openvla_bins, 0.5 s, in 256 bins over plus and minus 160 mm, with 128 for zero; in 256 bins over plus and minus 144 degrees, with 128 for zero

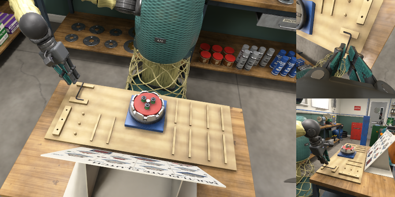R -306 -85 890, 34 69 64, -93 13 35, 13. Camera 752, 8 -62 -78

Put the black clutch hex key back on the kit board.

136 85 113 119 118 139 30
